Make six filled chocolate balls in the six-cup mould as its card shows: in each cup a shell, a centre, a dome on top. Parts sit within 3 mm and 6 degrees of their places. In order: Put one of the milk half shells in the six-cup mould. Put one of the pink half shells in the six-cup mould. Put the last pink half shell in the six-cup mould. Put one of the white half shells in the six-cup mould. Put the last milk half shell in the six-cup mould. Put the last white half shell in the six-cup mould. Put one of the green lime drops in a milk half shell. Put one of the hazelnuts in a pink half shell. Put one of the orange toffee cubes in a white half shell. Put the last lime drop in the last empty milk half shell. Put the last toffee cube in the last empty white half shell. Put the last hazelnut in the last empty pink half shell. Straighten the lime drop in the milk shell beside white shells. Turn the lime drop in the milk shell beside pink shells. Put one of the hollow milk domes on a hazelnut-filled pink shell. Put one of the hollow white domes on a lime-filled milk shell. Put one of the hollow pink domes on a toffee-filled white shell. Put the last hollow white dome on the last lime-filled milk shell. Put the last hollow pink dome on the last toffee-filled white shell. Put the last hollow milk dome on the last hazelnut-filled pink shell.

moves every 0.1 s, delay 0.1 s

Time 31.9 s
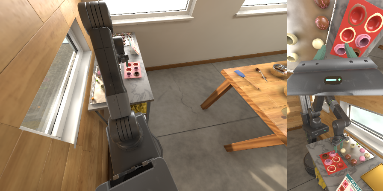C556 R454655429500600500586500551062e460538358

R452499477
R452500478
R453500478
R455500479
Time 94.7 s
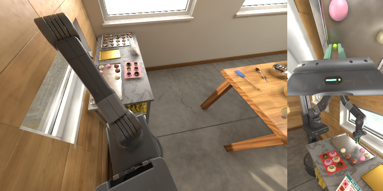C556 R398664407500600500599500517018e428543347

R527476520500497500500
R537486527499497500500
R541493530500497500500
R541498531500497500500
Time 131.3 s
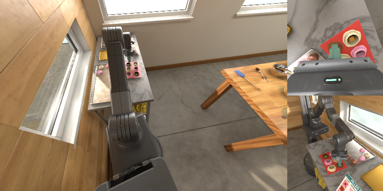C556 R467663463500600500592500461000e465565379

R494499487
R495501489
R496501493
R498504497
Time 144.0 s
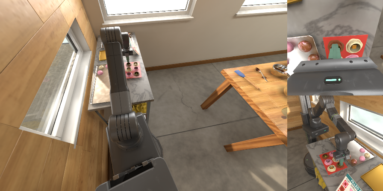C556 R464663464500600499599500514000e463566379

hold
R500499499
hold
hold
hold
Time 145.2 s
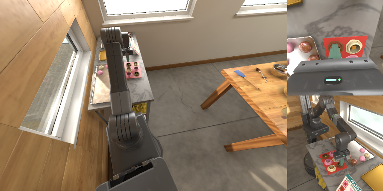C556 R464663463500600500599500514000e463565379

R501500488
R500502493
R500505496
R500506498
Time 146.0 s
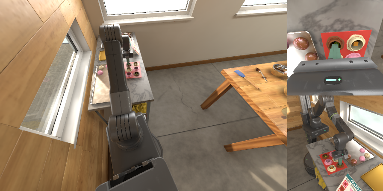C556 R465666458500600500599500514000e464562377

R500502499
hold
hold
hold
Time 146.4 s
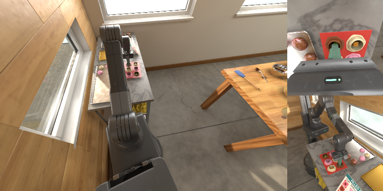C556 R465667458500600500599500514000e464563378

R500500499500497500500
R500500499501480500500
R500500499501463500500
R500500499500456500500
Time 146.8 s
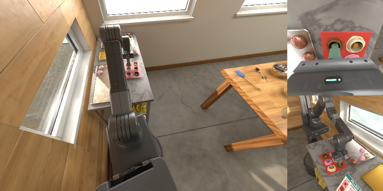C556 R465667458500600500596500526000e464562378

R500500499500454500500
R500500499500454500500
R500500499500454500500
R500500499500454500500
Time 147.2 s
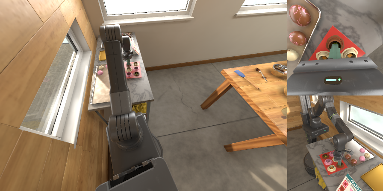C556 R465667458500600500558500581000e464562378

R500500499500454500500
R500500499500454500500
R500500499501457500500
R500500499501474500500
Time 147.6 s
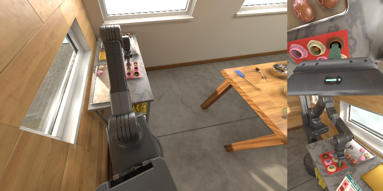C556 R465667458500600499492501600000e464563378

R499500499500491500500
R499498499
R499495499
R499491500
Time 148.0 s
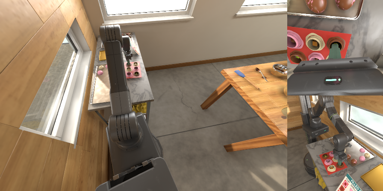C556 R465667458500600500469500595000e464562378

R496489500
R490491497
R485493494
R486496494
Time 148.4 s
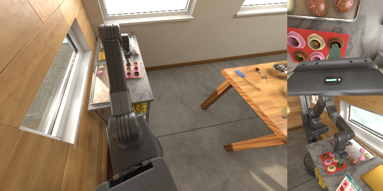C556 R463664458500600500469500595000e463561376

R490499496
R495499498
R499499498
hold
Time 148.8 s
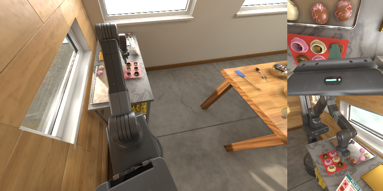C556 R458663457500600500469500595000e460559375

R500499499
hold
hold
R504499501
R508498502
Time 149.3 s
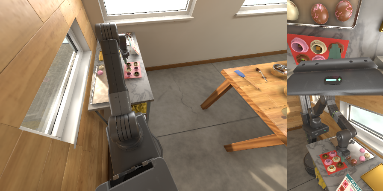C556 R458663457500600500469500595000e460559375

R511498503
R512500504
R510501503
R506502501
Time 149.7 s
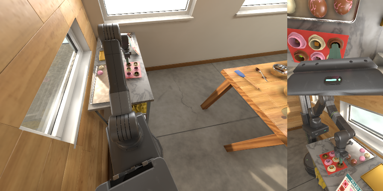C556 R463663458500600500469500595000e463560376

R502504500
R500506499
R501506499
R502505499
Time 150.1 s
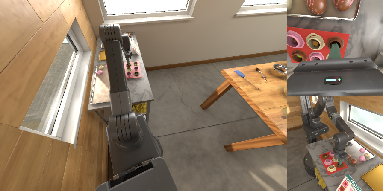C556 R464665459500600500469500595000e463562377

R502504499
R501503499
hold
R500500498
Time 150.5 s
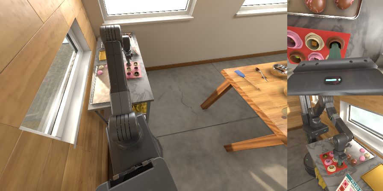C556 R465667459500600500469500595000e464563378

hold
hold
hold
hold
R500500499500497500500
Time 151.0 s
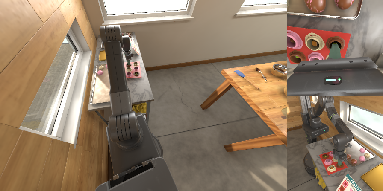C556 R465667459500600500469500595000e464563378

R500500499500482500500
R500500499500467500500
R500500499500460500500
R500500499500458500500
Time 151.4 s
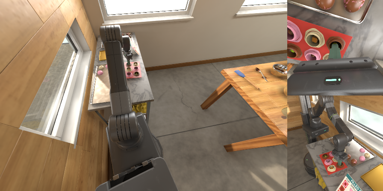C556 R465667459500600500445500584000e464563378

R500500499500458500500
R500500499501461500500
R499500499501476500500
R499499499500492500500
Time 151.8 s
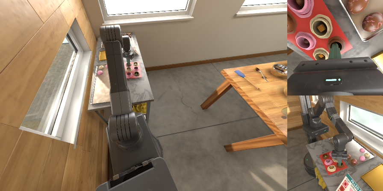C556 R465667459500600500407500536000e464563378

R500498499
R500495499
R498491499
R496489498
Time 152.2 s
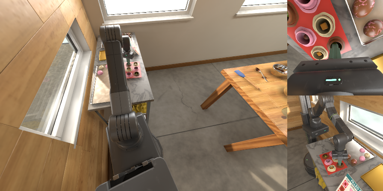C556 R465666459500600500404500529000e464562377

R496491491
R496493485
R496496485
R497498488
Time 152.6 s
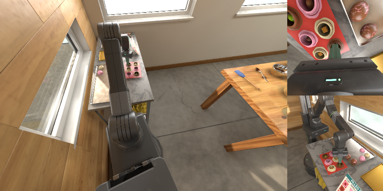C556 R463663455500600500404500529000e463558375

hold
hold
R500499499
hold
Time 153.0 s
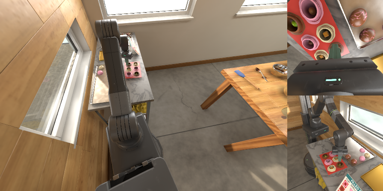C556 R463663452500600500404500529000e463556373

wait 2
R500499500
R500499502
R501499503500504500500
R502498505500508500500
R502498506500513500500
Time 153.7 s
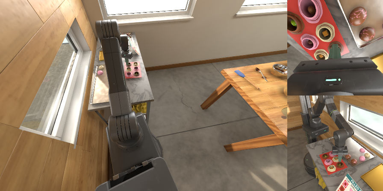C556 R463663454500600500405500532000e463556374

R502499507500516500500
R502500506500518500500
R501500506500518500500
R501500504500514500500
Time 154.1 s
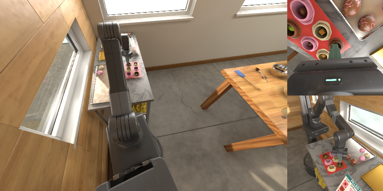C556 R464663457500600499415500552000e463559376

R501501503501510500500
hold
R500501500500501500500
R500503500
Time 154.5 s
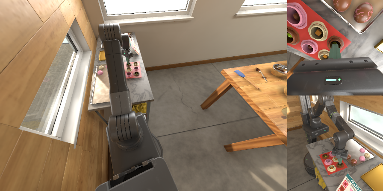C556 R464663458500600500424500565000e463560377

R500506499
R501506498
R502505497
R502504497
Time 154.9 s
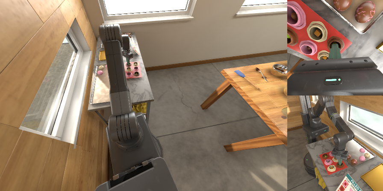C556 R464666458500600500424500565000e464562377

R501503498
hold
hold
R499500499
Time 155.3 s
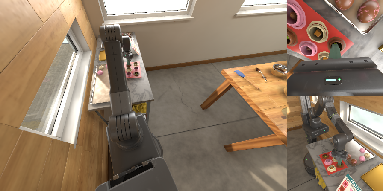C556 R465667458500600500424500565000e464562378

R498500500
R497500501
R496500502
R497501501
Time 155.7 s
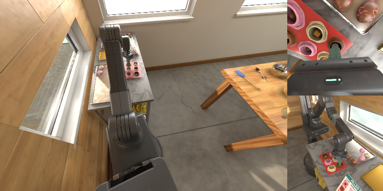C556 R464667459500600500424500565000e463563378

R497501501
hold
R500500499
R501498498
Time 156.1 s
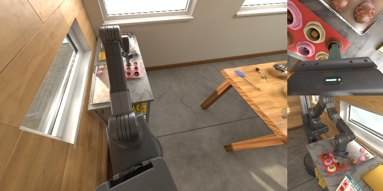C556 R463667460500600500424500565000e463564378

R501496498
R501492498
R502488496
R497489491
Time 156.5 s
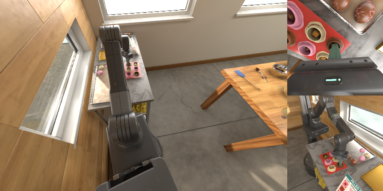C556 R464666459500600500424500565000e463563378

R491493487
R490497487
R494498490
R497499495
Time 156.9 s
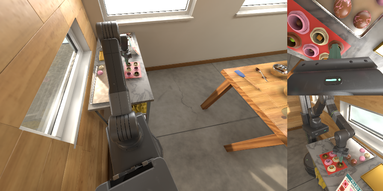C556 R461663455500600500424500565000e462558375

hold
hold
hold
hold
R502499502
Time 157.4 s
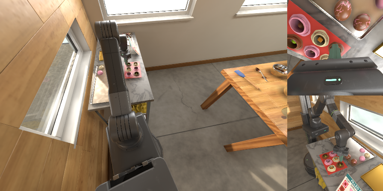C556 R460663454500600500424500565000e461557374

R505498505
R507499508
R508500510
R506501508
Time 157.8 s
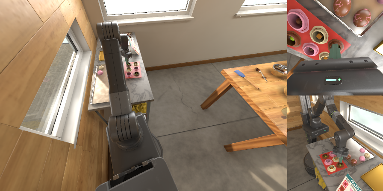C556 R462663457500600500424500565000e462558375

R504502504
R502504501
R500506500
R499506500
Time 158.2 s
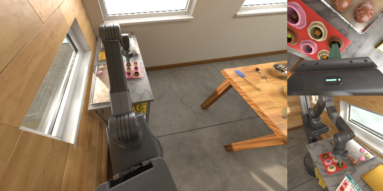C556 R464665459500600500424500565000e463561377

R499506501
R499505501
R500504500
hold
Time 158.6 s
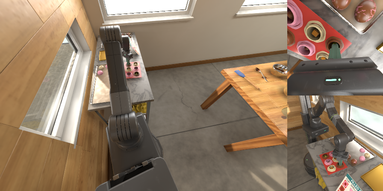C556 R464667460500600500424500565000e463564378

R500500499
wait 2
R500500499500508500500
R500500499500516500500
R500500498500518500500
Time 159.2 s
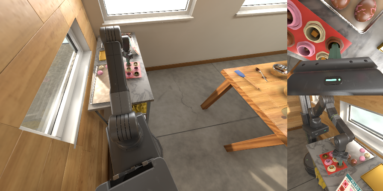C556 R464668460500600500427500569000e463564378

R500500498500518500500
R500500498500518500500
R500500498500518500500
R500500498500519500500
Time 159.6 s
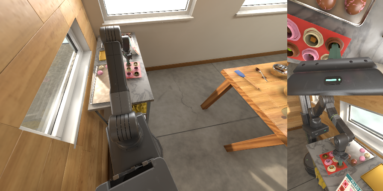C556 R464668460500600500449500586000e463564378

R500500498500519500500
R500500498500518500500
R500500498500516500500
R500500498500510500500
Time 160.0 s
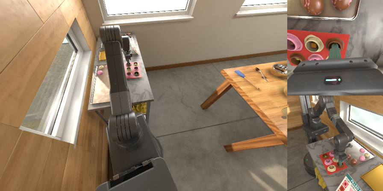C556 R464668459500600500475500597000e463563378

R500500498500504500500
R500498499
R500495499
R500491499
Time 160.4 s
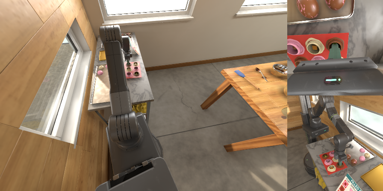C556 R464668459500600500485500599000e463563378

R498488498
R492489497
R485492497
R486497497
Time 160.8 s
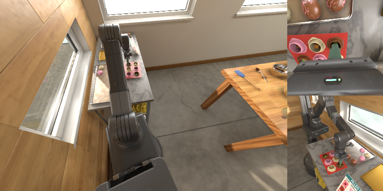C556 R463664458500600500484500599000e463561377

R490499497
R494499498
hold
hold
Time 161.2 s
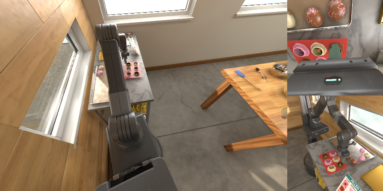C556 R458663458500600500484500599000e460560376

hold
hold
R501499493
R502498485
R503497476
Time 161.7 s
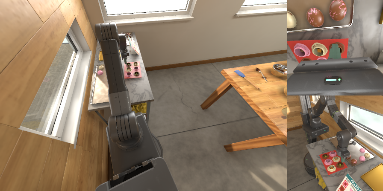C556 R458663456500600500484500599000e460559375

R504497469
R504499470
R503500475
R502500482
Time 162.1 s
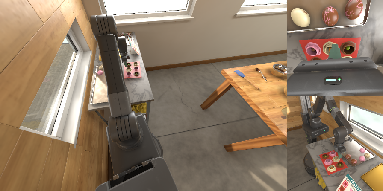C556 R460663444500600500484500599000e461550370

R501500488
hold
hold
hold
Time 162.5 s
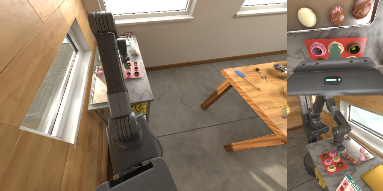C556 R460663440500600500484500599000e461547367

hold
hold
R504499495
R510499491
R519498485
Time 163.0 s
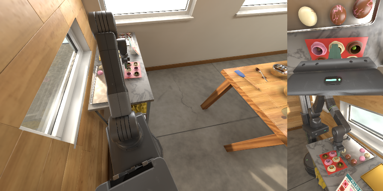C556 R462663439500600500484500599000e462546367

R526498479
R528498476
R527499477
R523500481
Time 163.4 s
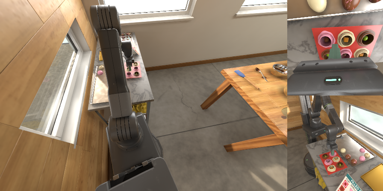C556 R472663430500600500484500599000e467541363

R518500485
R512500489
R508500493
hold
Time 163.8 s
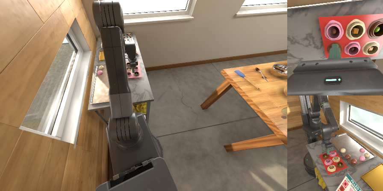C556 R480663425500600500484500599000e471538361

R500499498
hold
hold
hold
R504499500
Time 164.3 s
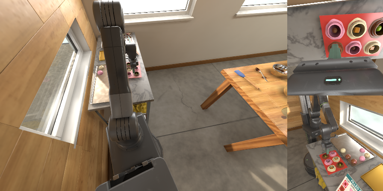C556 R480663424500600500484500599000e472537360

R508498500
R511499500
R512500500
R509501500
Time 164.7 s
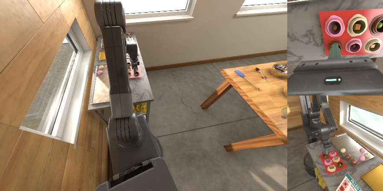C556 R483663425500600500484500599000e473537361

R505502500
R502504499
R501506499
R499507499
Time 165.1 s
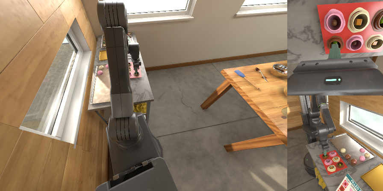C556 R486664425500600500484500599000e475538362

R497506498
R497505498
R499504499
hold
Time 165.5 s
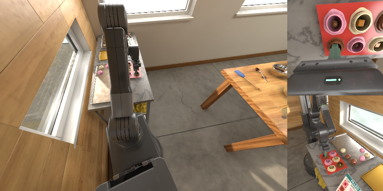C556 R485667425500600500484500599000e474540363

hold
R500500499500508500500
R500500499500515500500
R500500499500518500500
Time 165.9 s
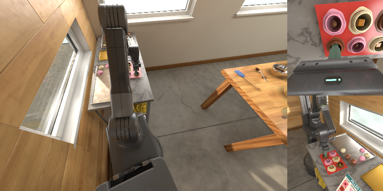C556 R485668425500600500489500599000e474540364

R500500499500519500500
R501500499500518500500
R501500499500518500500
R501500499500518500500
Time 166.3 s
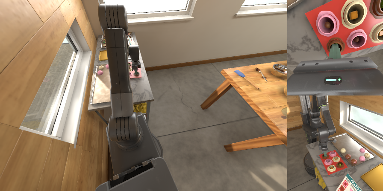C556 R485668425500600500516500599000e475540364

R500500499500518500500
R500500500500518500500
R501500500500517500500
R501500499500511500500
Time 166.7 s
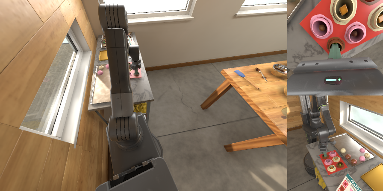C556 R486668425500600500543500590000e475540364

hold
R500498499
R500495499
R500491499
